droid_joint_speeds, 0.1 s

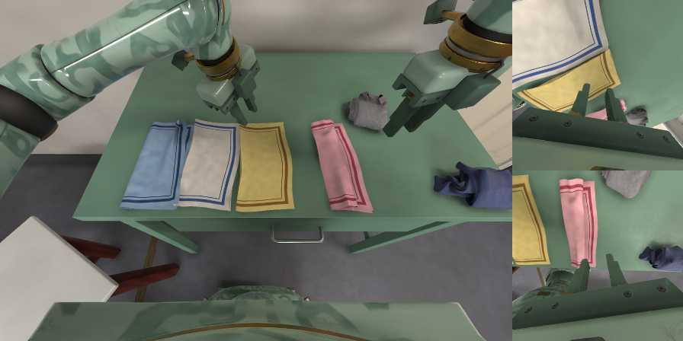R joints 133 59 -102 123 -110 112 11, 447 -252 933, 0 0 -100, 27 -96 0, 32. L joints 94 23 -69 103 114 -110 -14, 534 21 880, 13 -27 -95, 79 -55 26, 29. Torso joints 173. Base. Head 0 60. Camera 212 0 1187, 50 0 -87, 0 -100 0

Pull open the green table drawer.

[0.02, 0.03, 0.02, 0.06, 0.00, 0.02, 0.03, 0.71, 0.02, 0.02, -0.01, 0.06, 0.01, 0.00, 0.05, 0.74, 0.000, -0.040, 0.000, 0.00, 0.00, 0.00]
